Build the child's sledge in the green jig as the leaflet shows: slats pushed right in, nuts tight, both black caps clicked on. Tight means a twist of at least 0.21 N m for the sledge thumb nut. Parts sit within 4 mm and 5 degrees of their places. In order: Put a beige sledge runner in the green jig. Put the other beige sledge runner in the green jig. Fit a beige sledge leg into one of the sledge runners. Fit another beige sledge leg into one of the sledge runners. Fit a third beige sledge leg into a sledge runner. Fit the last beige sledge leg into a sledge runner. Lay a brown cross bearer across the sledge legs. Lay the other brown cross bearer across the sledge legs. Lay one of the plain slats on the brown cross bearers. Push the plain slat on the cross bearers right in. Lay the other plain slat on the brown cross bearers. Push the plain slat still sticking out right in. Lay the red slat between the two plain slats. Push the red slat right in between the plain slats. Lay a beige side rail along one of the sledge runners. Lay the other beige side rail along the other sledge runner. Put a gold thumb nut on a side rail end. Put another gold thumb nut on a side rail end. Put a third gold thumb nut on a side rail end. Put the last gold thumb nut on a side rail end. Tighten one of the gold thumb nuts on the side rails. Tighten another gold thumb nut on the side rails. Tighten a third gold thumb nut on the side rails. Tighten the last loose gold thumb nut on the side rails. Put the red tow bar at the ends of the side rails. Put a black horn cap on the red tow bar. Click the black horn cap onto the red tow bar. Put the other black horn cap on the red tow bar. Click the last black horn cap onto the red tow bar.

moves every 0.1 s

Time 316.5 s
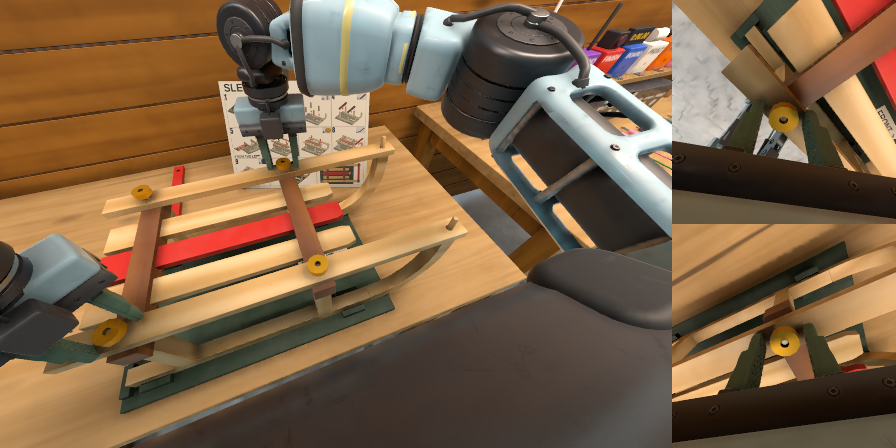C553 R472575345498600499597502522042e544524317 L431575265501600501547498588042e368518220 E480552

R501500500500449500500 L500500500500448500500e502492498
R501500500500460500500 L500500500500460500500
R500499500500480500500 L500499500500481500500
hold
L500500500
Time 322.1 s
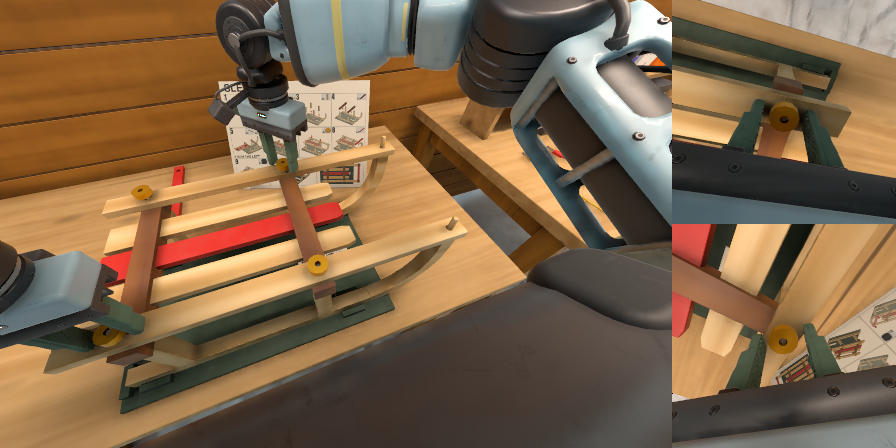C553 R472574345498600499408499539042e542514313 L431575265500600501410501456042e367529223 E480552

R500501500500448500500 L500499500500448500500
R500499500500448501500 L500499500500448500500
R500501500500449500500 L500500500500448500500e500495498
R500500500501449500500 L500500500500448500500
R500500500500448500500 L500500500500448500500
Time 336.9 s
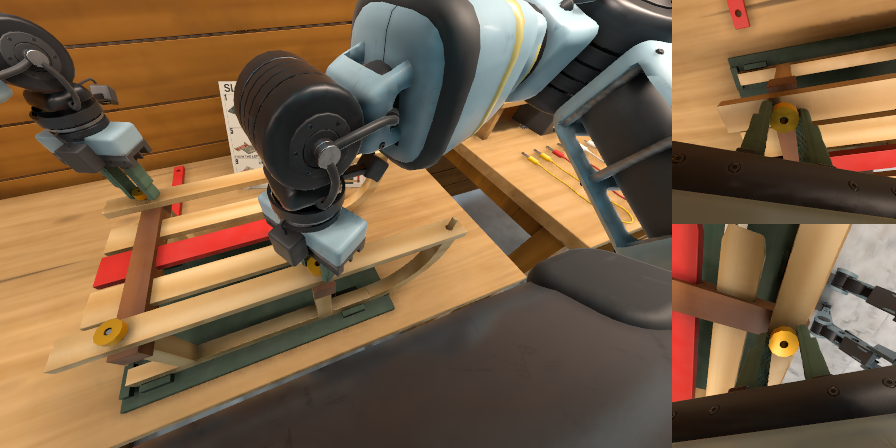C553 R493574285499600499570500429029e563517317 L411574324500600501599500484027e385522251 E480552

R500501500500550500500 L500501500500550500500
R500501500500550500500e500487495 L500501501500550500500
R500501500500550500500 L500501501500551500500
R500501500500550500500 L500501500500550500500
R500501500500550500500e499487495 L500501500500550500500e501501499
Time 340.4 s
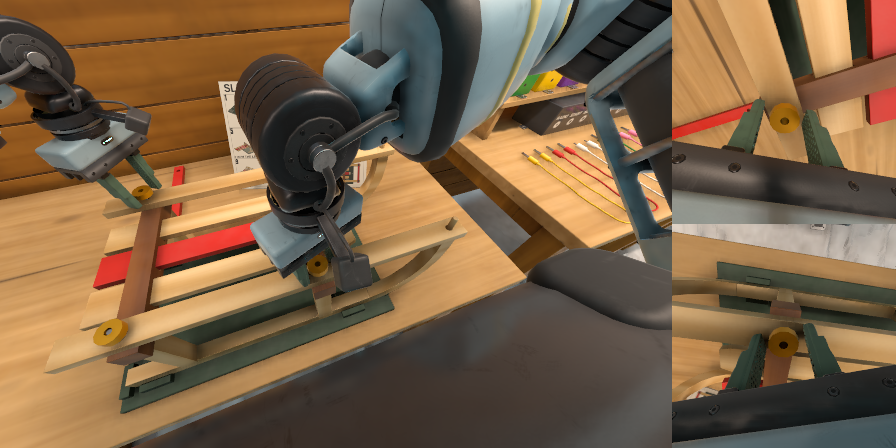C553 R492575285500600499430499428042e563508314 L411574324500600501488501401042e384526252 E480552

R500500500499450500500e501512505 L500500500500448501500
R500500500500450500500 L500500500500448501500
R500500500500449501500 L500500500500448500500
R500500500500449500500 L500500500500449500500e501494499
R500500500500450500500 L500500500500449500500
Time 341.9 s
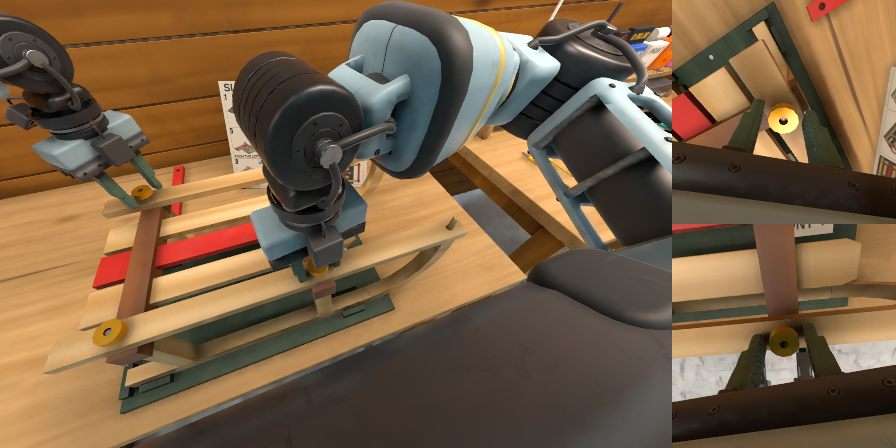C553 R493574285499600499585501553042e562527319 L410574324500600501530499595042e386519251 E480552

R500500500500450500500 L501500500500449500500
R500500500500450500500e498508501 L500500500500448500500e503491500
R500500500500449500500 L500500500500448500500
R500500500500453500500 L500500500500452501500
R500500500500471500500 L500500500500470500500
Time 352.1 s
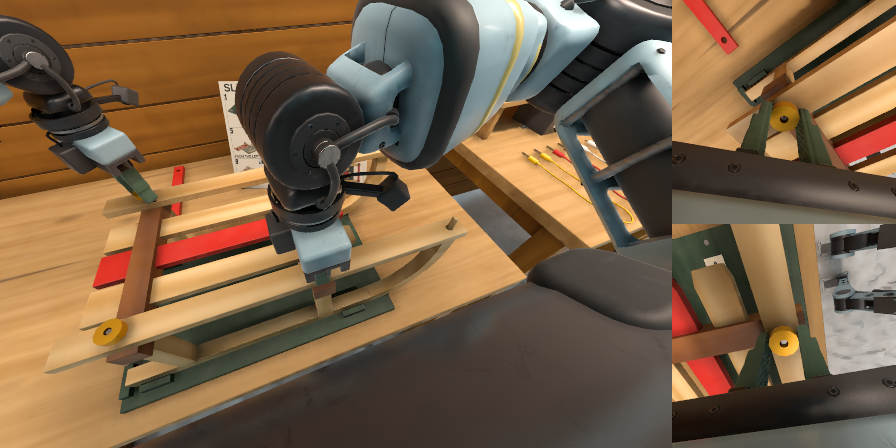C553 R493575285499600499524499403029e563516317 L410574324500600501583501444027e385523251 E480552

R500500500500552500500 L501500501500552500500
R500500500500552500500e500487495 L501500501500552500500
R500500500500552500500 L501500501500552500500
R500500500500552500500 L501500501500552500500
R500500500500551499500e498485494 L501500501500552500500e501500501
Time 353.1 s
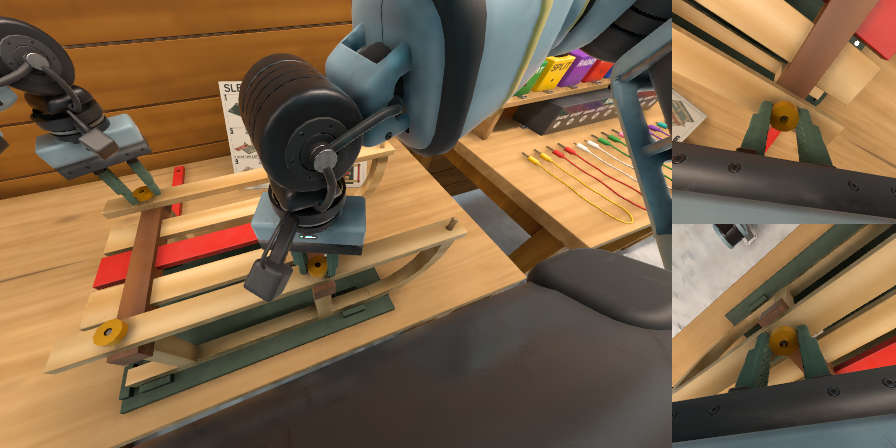C553 R492575285499600499402499518029e563501311 L410574324500600501415500447027e384528251 E480552

R500500500500552500500 L500500500499552500500e501500501
R500500500500552500500 L500500500499552500500
R500500500500540500500 L500500500500540500500
R500500500500519500500 L500500500500519500500
hold
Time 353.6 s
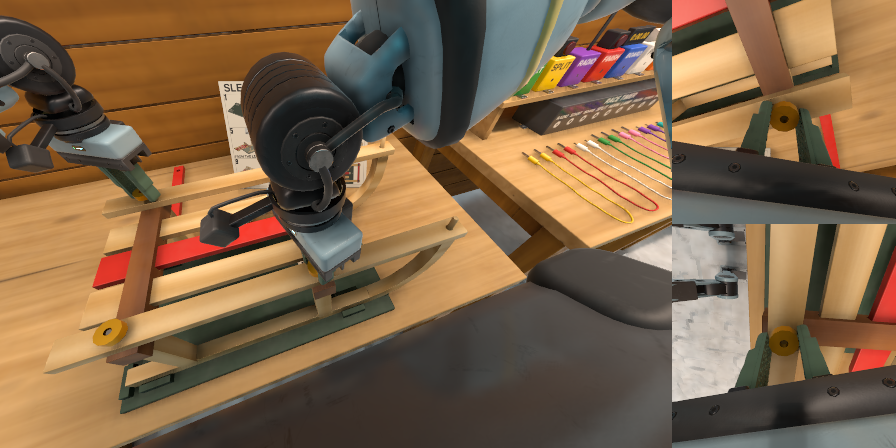C553 R492575285499600499440500580029e563495307 L411574324500600501402500520027e384528252 E480552

hold
R500500500500500500513 L500500500500500500515
hold
hold
hold
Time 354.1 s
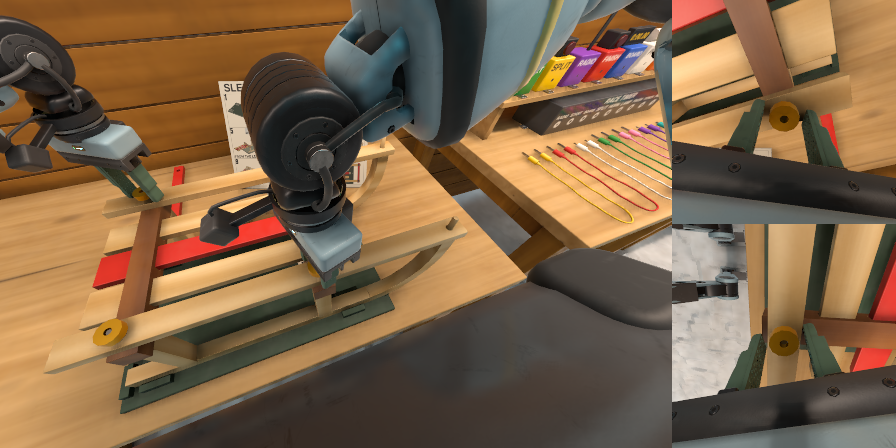C553 R492575285499600499442500581042e563495307 L411574324500600501402500521042e384528252 E480552

R500500500500496500500 L500500500500496500500
R500500500500478500500 L500500500500478500500
R500500500500458500500 L500500500500458500500
R500500500500450500500e500514508 L500500500500450500500
R500500500500448500500 L500500500500448500500
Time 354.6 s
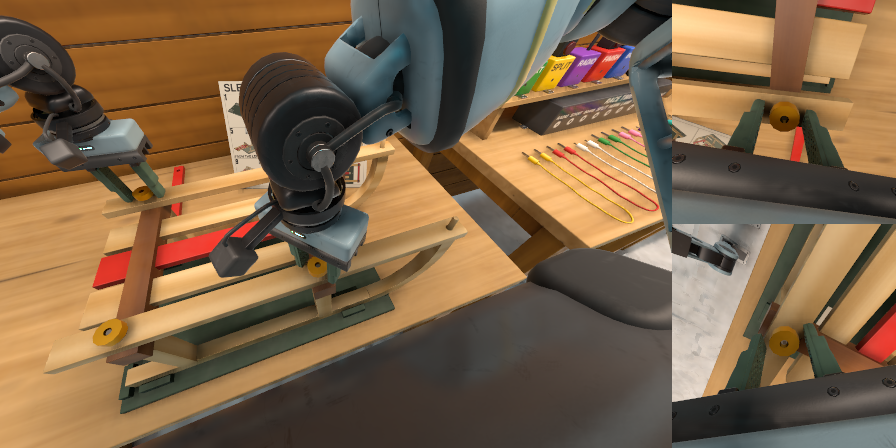C553 R492575285499600499409500541042e563500310 L411574324500600501405500469042e384528252 E480552

R500500500500448500500 L500499500500448500500e500495500
R500500500500448500500 L500500500500448500500
R500500500500448500500 L500500501500448500500
R500501500500448500500 L500501500500448500500
R499500500500448500500e499511504 L500500500500448500500e500494500
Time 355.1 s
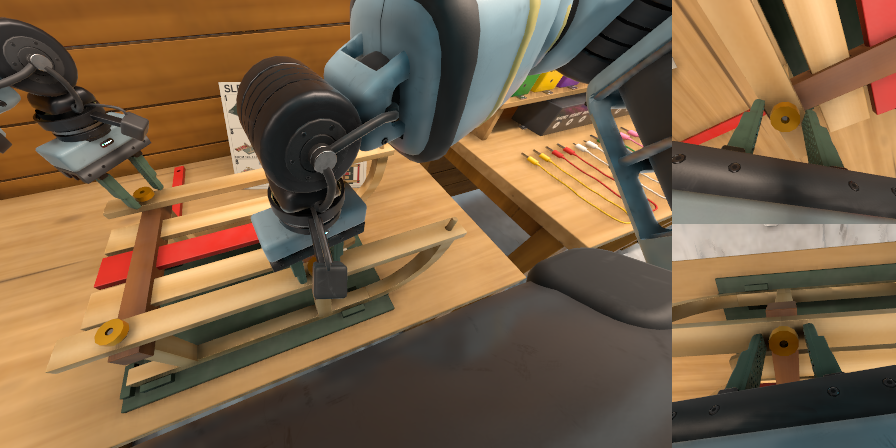C553 R492575285499600499416499445042e563509314 L411575324500600501475501403042e384527252 E480552

R500500500500449500500 L500500500500448500500
R500500500500448500500 L500499500500448501500
R500500500500448500500 L500499500500448500500
R500500500499449500500e500511504 L500500500500448500500
R500500500499448500500 L500500500500448500500
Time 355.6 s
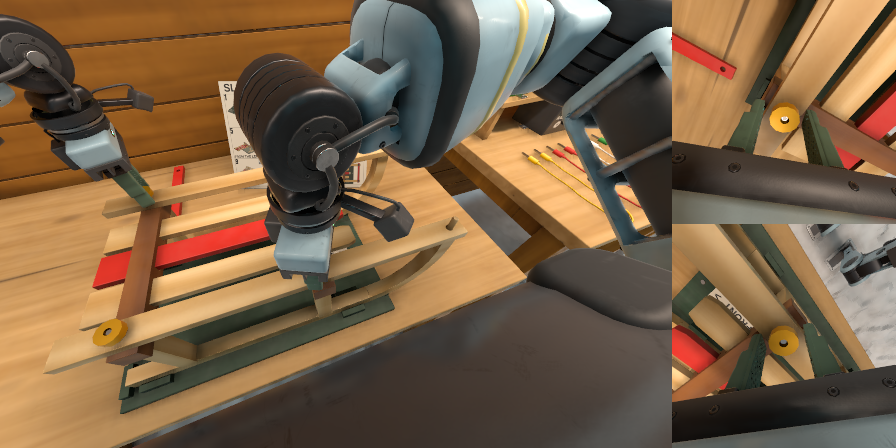C553 R493575285499600499500499400042e563515316 L411574324500600501568500426042e385525251 E480552

R500500500500448500500 L500500500500448500500
R500500500500448500500 L500500500500448501500e501495499
R500500500500448500500e499508502 L500500500500448501500
R500500500500448500500 L501500500500448500500
R500500500500448500500 L500500500501448500500
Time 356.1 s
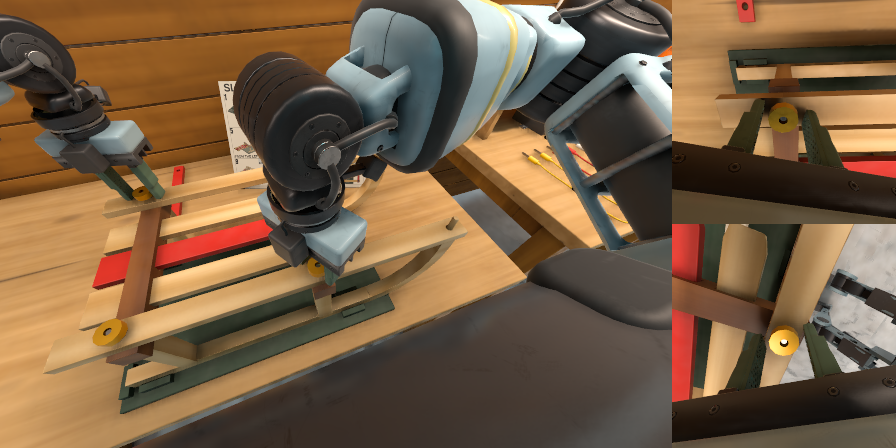C553 R493575285499600499578500438042e562521318 L411574324500600501600500507042e385522251 E480552

R500500500499448500500 L499500500500449500500e501494499
R500500500499448500500 L500500500500448500500
R500500500500448500500e497508501 L501500500500448500500
R500500500500448500500 L500499500500448500500
R500500500500448500500 L499499500500448500500
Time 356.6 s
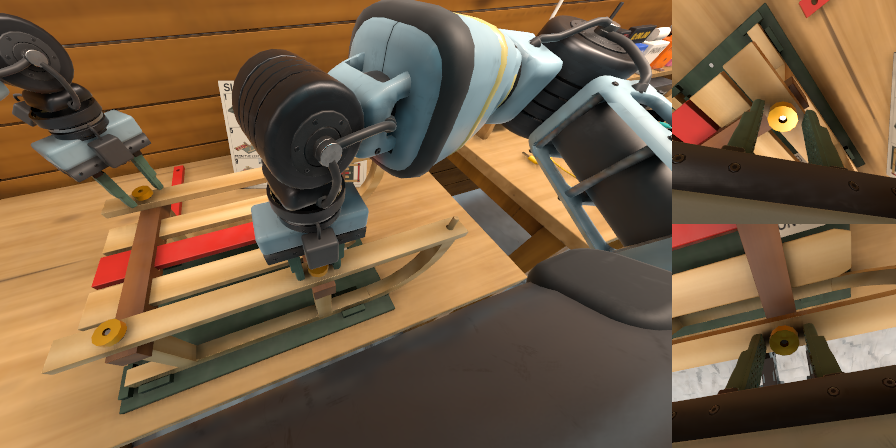C553 R493574285499600499595501532042e562527319 L411574324500600501549499587042e386519251 E480552

R500500500500448500500e497509501 L500500500500448500500
R500500500500448500500 L501501500499448500500
R500500500500448500500e498507501 L500500500500448500500e503491500
R500500500500452500500 L500500500500452501500
R500500500500470500500 L500499499500470500500
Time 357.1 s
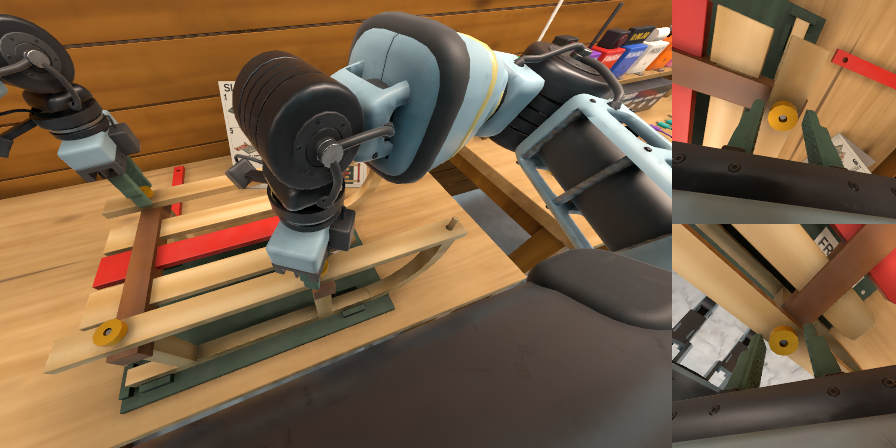C553 R493574285499600499518501598042e561532320 L411574324499600501447499585042e387516251 E480552

L500500500500489500500
hold
R500500500500500500460 L500500500500500500460
R500500500500500500460 L500500500500500500460
R500500500500500500461 L500500500500501500460
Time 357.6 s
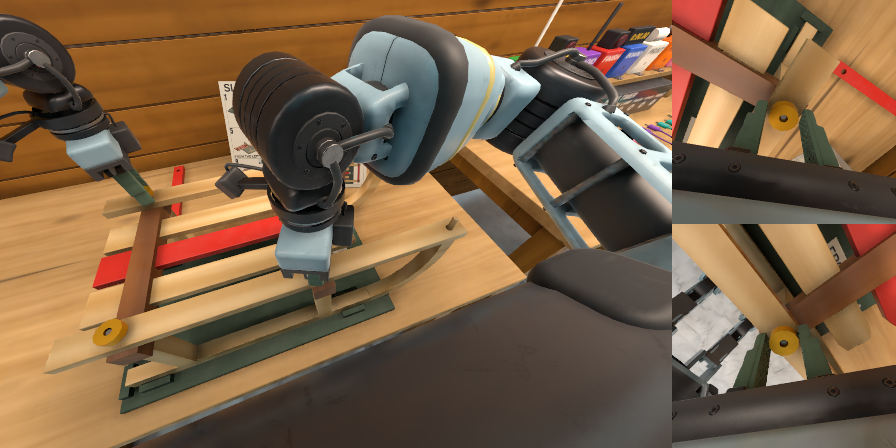C553 R493575285499600499509501600029e560533320 L411574324500600501439499579029e387516251 E480552

L500500500500501500471
R500500500500504500500 L500500500500503500500
R500500500500522500500 L500500500500522500500
R500500500500542500500e502491499 L499500500500542500500
R500500500500551500500 L499500500500550500500
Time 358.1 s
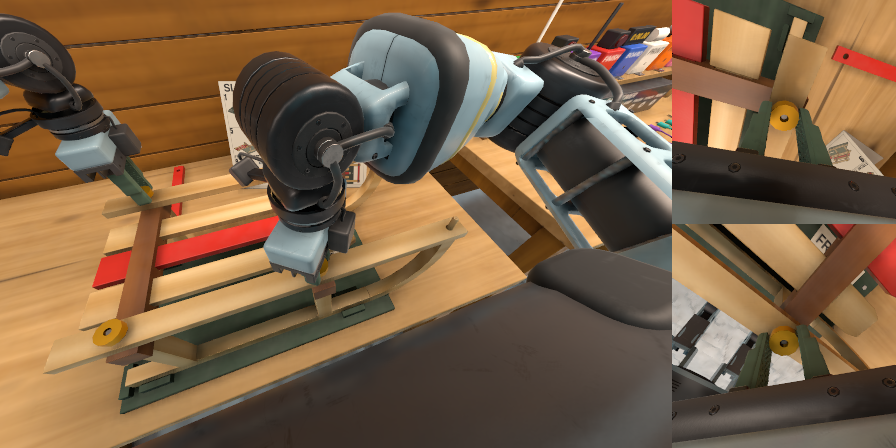C553 R493575285499600499532501595029e561531320 L411574324500600501460499591027e387517251 E480552

R500500500500552500500 L499500500500552500500
R500500500500551500500e501489498 L499500501500552500500
R500500500500552500500 L499500501499552500500
R500500500500552500500 L499500501499552500500
R500500500500552500500e501489498 L499500501500552500500e500502501
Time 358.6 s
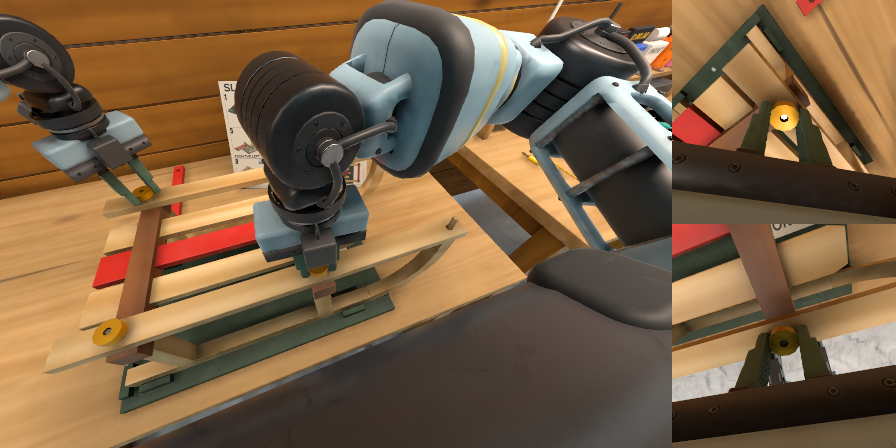C553 R493574285499600499599501516029e562526319 L411574324500600501562500578027e385521251 E480552

R500500500500552499500 L499500501500552500500
R500500500500552499500 L500500501500552500500
R500500500500552500500e502487497 L500500501500552500500
R500500500500552500500 L500500501500552500500
R499500500500552500500 L500500502500552499500
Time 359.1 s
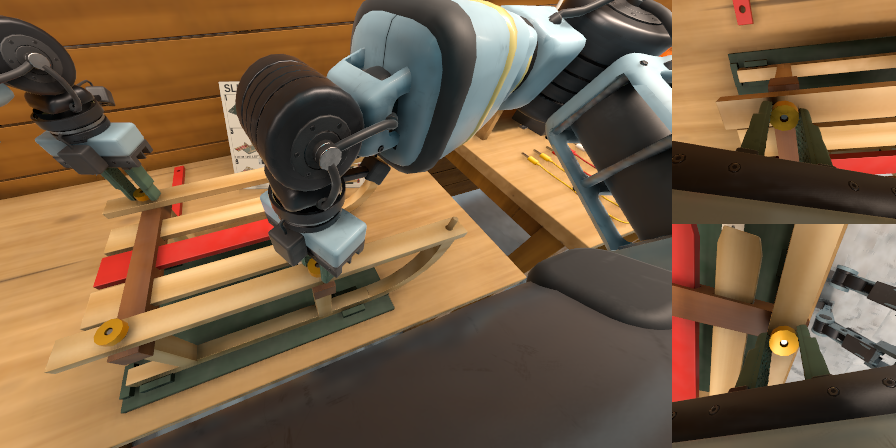C553 R493575286499600499574500433029e563520318 L411574324499600501600501500027e385523251 E480552

R499500500500552500500 L500500502500552499500
R499500500500552500500e500488496 L500500502500552500500
R499500500500552500500 L500500501500552499500e500501500
R499500500501552500500 L501500501500552499500
R499500500501552500500e500485495 L501500501500552499500
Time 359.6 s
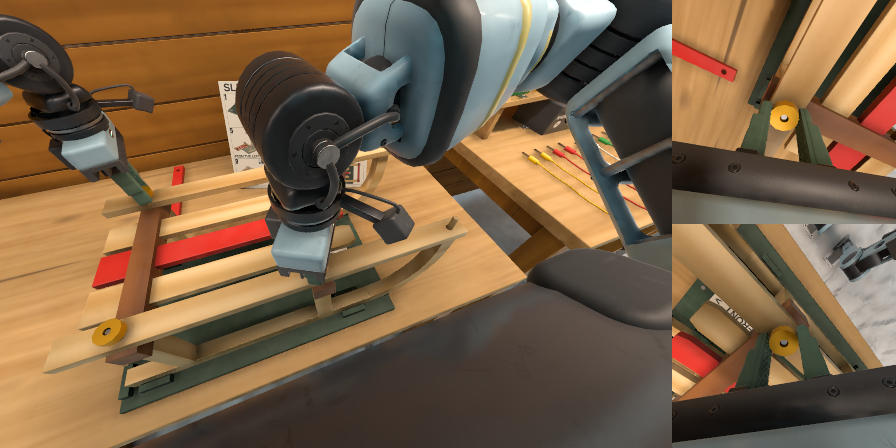C553 R493574285499600499474499403029e563514316 L410574324499600501546501411027e384524251 E480552

R499500500500552500500 L501500501500552499500
R500500500500552500500 L501500501500553500500
R500500500500552500500e498485493 L501500501500552500500
R500500500500552500500 L501500501499552500500
R500500500501552500500 L501500500499552500500
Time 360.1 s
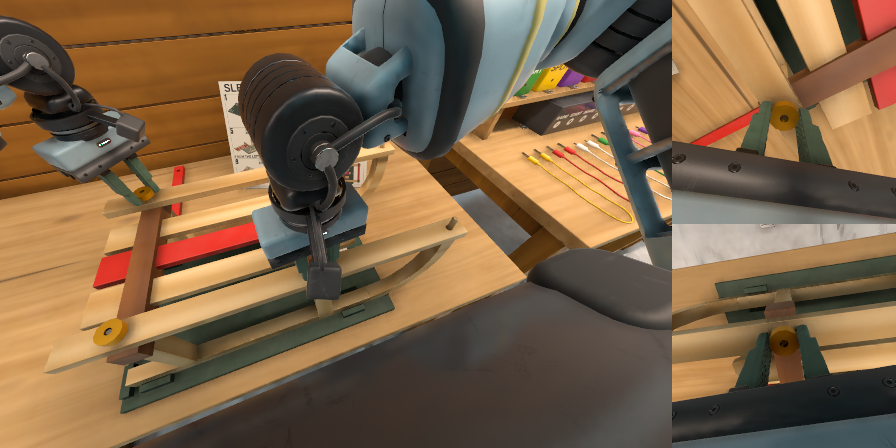C553 R493575285499600499405499469029e564506313 L410574324499600501451501413027e384527252 E480552

R500500500501552499500 L501500500499552500500
R500500500500551500500e497484491 L501500500499552500500e501500501
R500500500500552500500 L501500500499552500500
R500500500500552500500 L500500500499552500500
R500500500500549500500 L500500500500549500500
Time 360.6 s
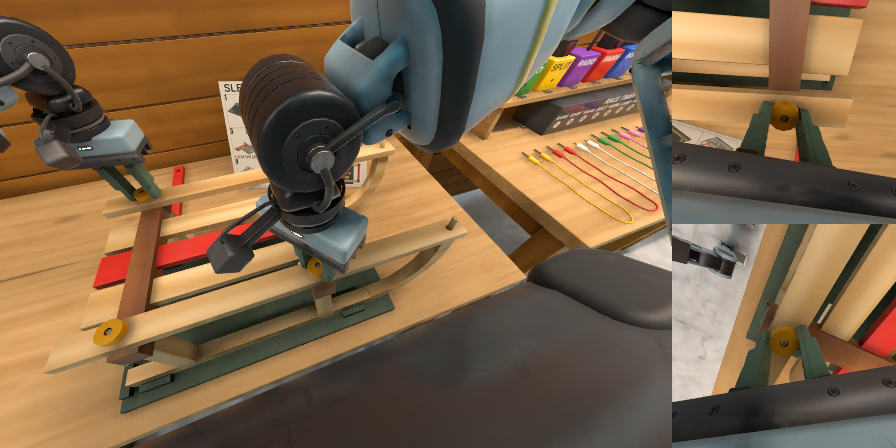C553 R492575285499600499422500563029e563498309 L411574324500600501400500493027e384528252 E480552

R500500500500530500500 L500500500500530500500
R500500500500510500500 L500500500500510500500
hold
hold
R500500500500500500513 L500500500500500500515
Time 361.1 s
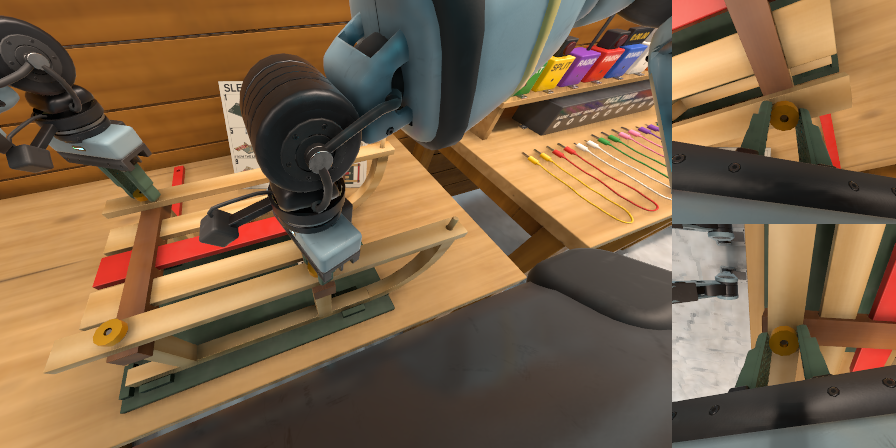C553 R492575285499600499442500581029e563496307 L411574324500600501402499520027e384529252 E480552

hold
hold
hold
R500500500500496500500 L500500500500496500500
R500500500500478500500 L500500500500478500500
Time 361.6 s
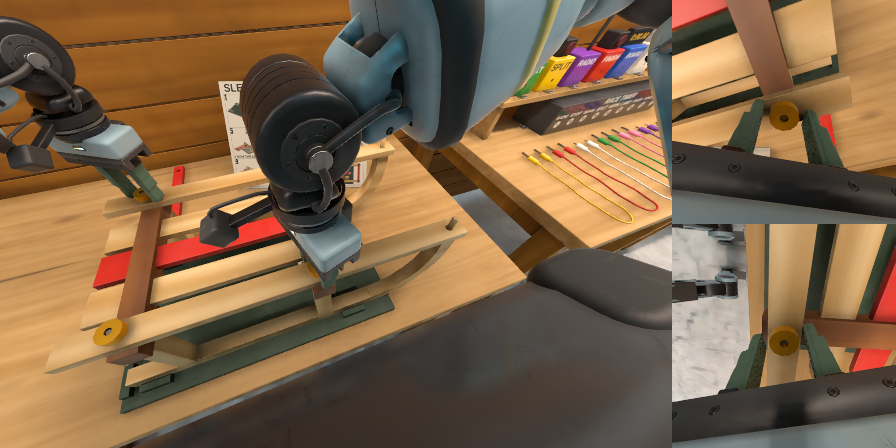C553 R492575285499600499441500581042e563496307 L411574324500600501402499519042e384529252 E480552

R500500500500458500500e501510506 L500500500500458500500e501495500
R500500500500449500500 L500500500500450500500
R500500500500448500500 L500500500500448500500
R500500500500448500500 L500500500500448500500
R500500500500448500500 L500500500500448500500
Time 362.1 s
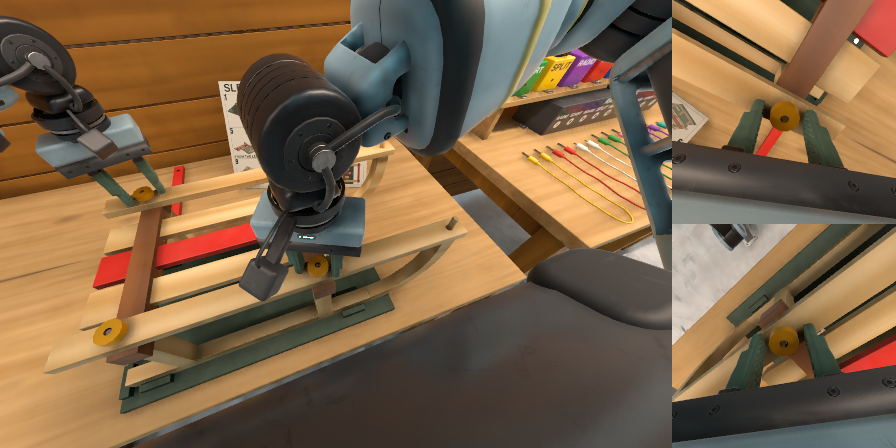C553 R492575285499600499401499512042e563504312 L411574324500600501419500442042e384527252 E480552

R500500500500448500500e500513506 L500500500500448500500e500495499
R500500500500448500500 L500500500500448500500
R500500500500448500500 L500499500500448500500
R500500500500448500500e500512505 L500500500500448500500
R500500500500448500500 L500500500500448500500
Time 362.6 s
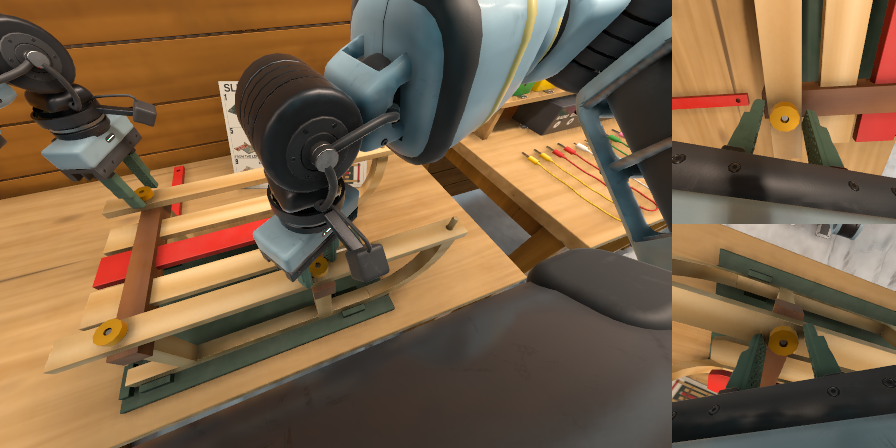C553 R492575285499600499436499423042e563511315 L411574324500600501505501400042e385525252 E480552

R500500500500448500500 L500500500500448500500
R500500500499448500500 L500500500500448501500
R500500500499448500500e499510503 L500500500500449501500e502494500
R500500501500448500500 L500500500501448500500
R500500500500448500500 L500499500501448500500
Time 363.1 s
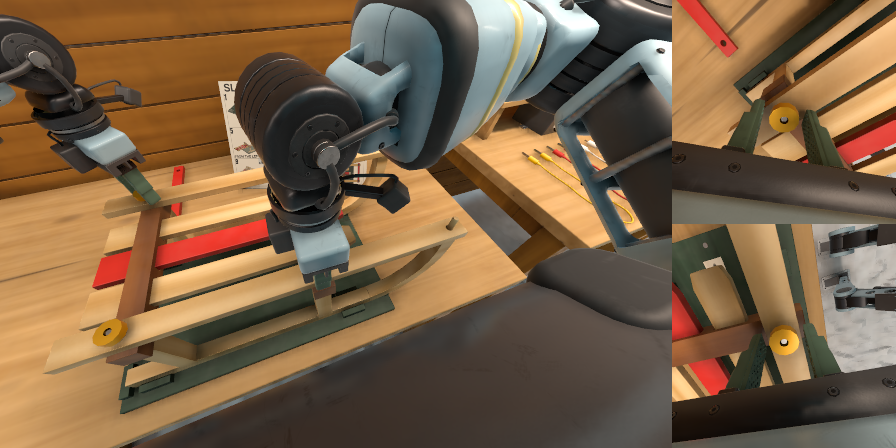C553 R493575285499600499539499408042e563518317 L411574324500600501591501458042e385523251 E480552

R500500500500448500500 L500500500500448500500
R500500500500448500500e498509502 L500500500500448500500
R500500500500448500500 L500500500500448500500e501494499
R500500500500448500500 L500500500500448500500
R500500500500448500500 L500500500500449500500
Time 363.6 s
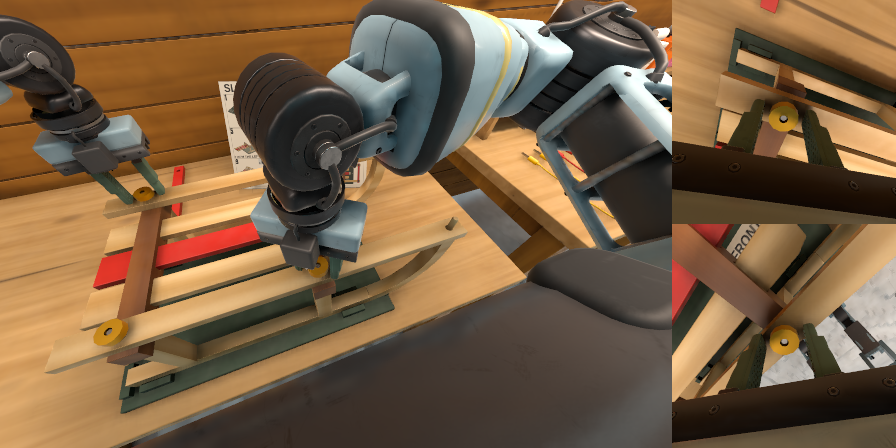C553 R493575286499600499599501483042e562524319 L411574324500600501585499553042e385521251 E480552

R500500500500448500500 L500501500500448500500
R500500500500448500500e498508501 L500500500500448500500e502492499
R500500500500448500500 L500499500500449500500
R500500499499448500500 L500499500500448500500
R500500500500449499500 L500500500500448500500
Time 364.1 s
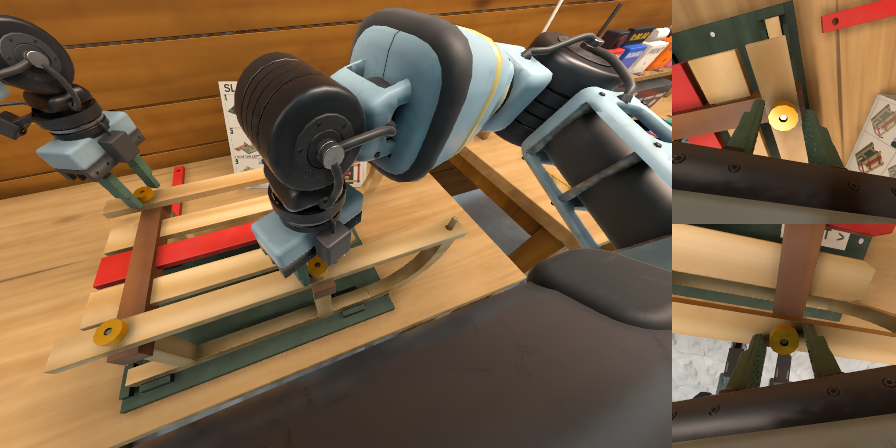C553 R493575285499600499568502574042e561530320 L410574324500600501502499600042e386518251 E480552

R500500500500448500500e497505500 L500500500500448500500
R500500500500452500500 L500500500499452500500
R500500500500470500500 L500500500499470500500
hold
hold
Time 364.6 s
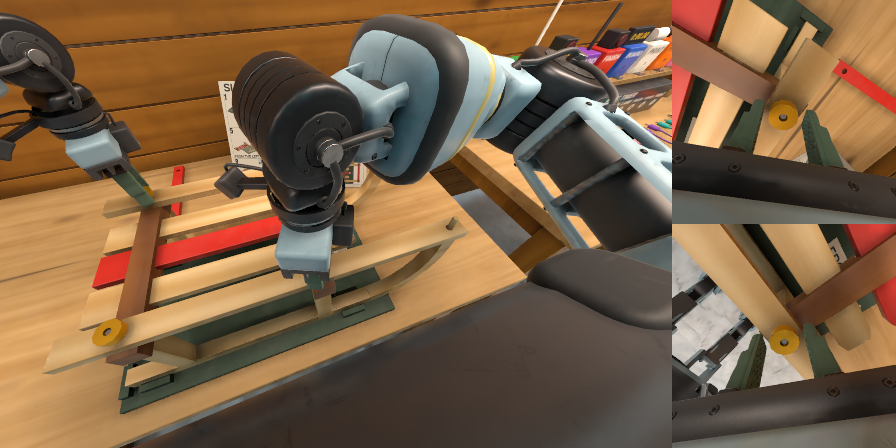C553 R493574285499600499508501600042e560533320 L411574324500600501440499580042e387517251 E480552

R500500500500500500460 L500500499500500500460
R500500500500500500460 L500500499500500500460
R500500500500500500460 L500500500500500500462
R500500500500500500471
R500500500500504500500 L500500501500504500500
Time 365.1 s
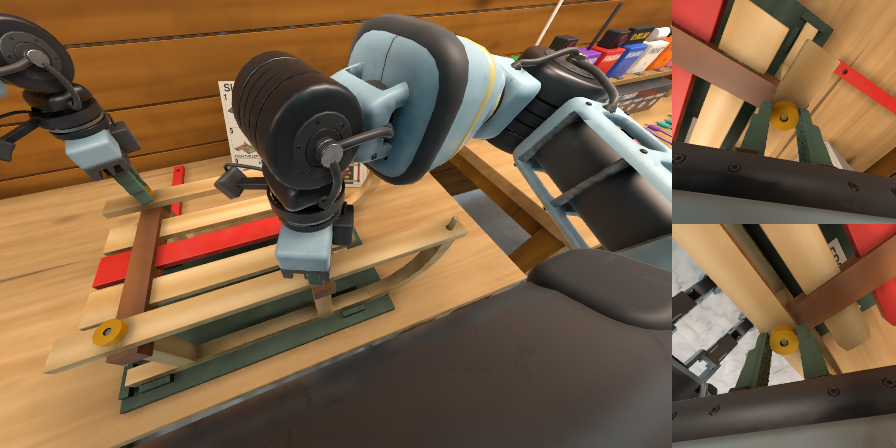C553 R493574285499600499508501600028e560533320 L411574324500600501440499580027e387517251 E480552

R500500500500522500500 L500500501500522500500
R500500500500542500500 L500500500500542500500
R500500500500550500500e502490499 L500500500500551500500e499502500
R500500500500551500500 L500500501500552500500
R500500500500552500500 L500500501500552500500
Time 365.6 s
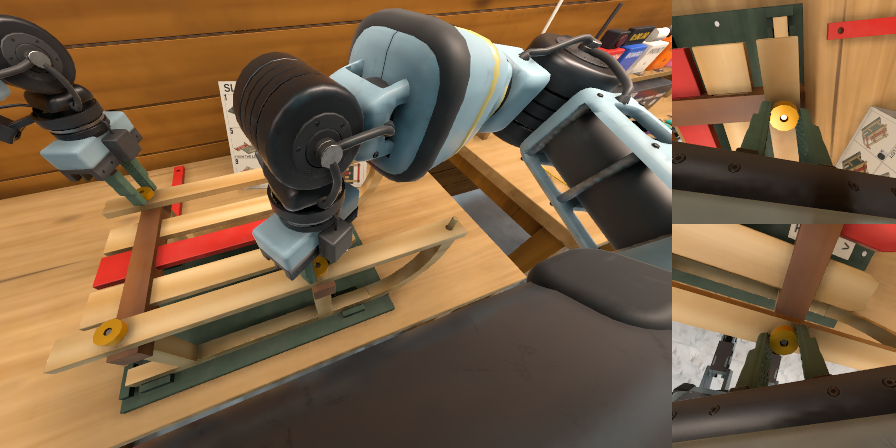C553 R493575286499600499572501569028e561529320 L411574324500600501508499600027e386519251 E480552

R500500500500552500500e501489499 L500500501500552500500
R500500500500552500500 L500500501500552499500
R500500499500552500500 L500500501500552499500
R500500499500552500500e502489498 L500500501500552500500
R500500499500552500500 L500500501500552500500
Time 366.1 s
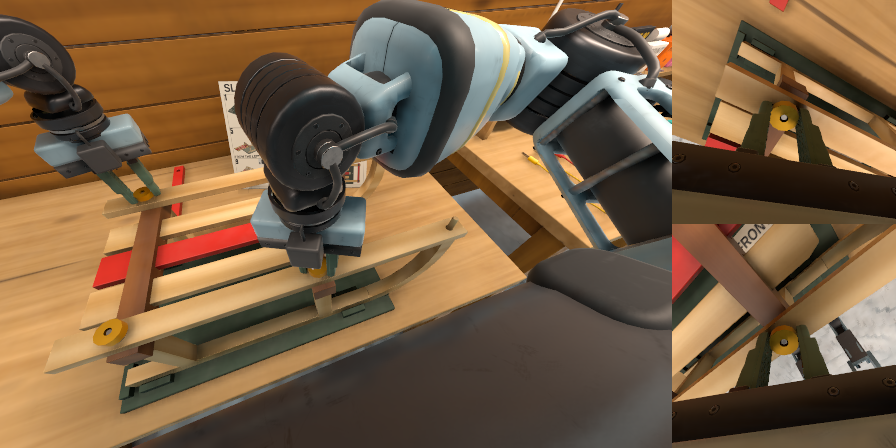C553 R493575285499600499599501487028e562524319 L411574324500600501583500556027e385522251 E480552

R500500500500553500500 L500500501500552500500e500501500
R500500500500552500500 L500500501500552499500
R500500500500552500500e500487496 L500500501500552499500
R500500500500552500500 L500500501500553499500
R500500500500552500500 L500500501500553499500
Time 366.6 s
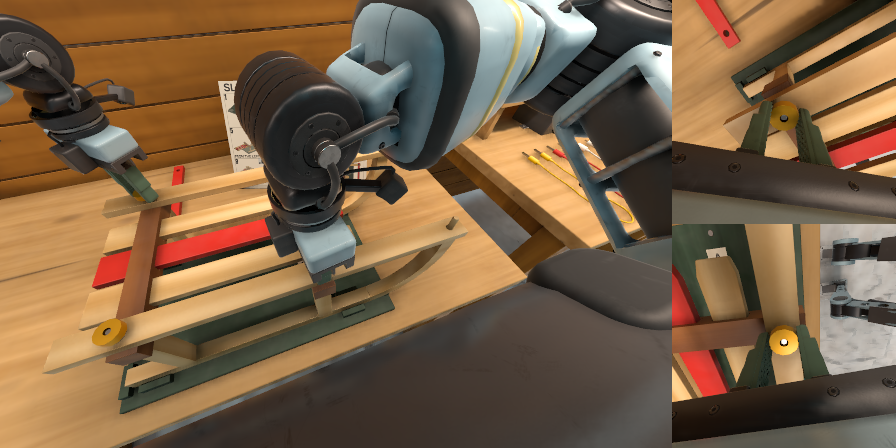C553 R493574285499600499534499406028e563518317 L411574324499600501588501452027e385523251 E480552

R500500500500552500500e501487496 L500500501500552499500
R500500500500552500500 L500500501500552499500
R499500500500553500500 L500500501500552499500
R500500500500552500500e498486494 L500500501500552499500e501501500
R500500500500553500500 L500500501500552500500
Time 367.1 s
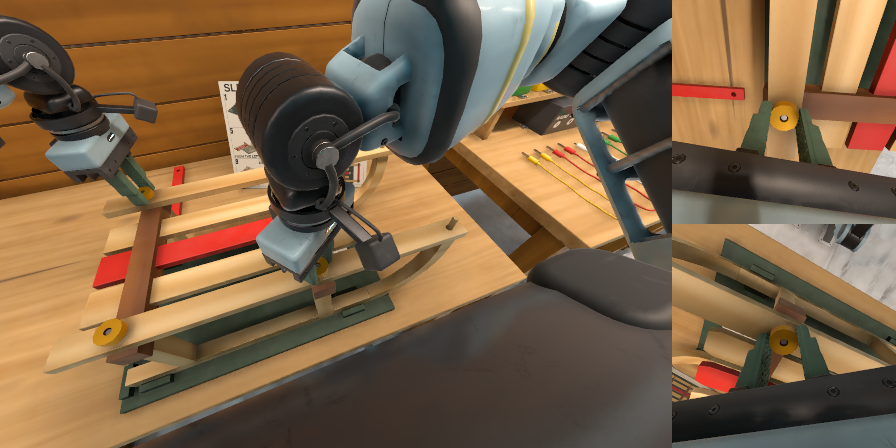C553 R492575285499600499448498415029e563511315 L410574324500600501517501402027e384526251 E480552

R500500500500553500500 L500500501500552500500
R500500500500553500500 L500500501500553500500
R500500500500553500500e498484492 L500500501500554500500
R499500500500549500500 L501500500500550500500
R500500501500531500500 L501500500499531500500
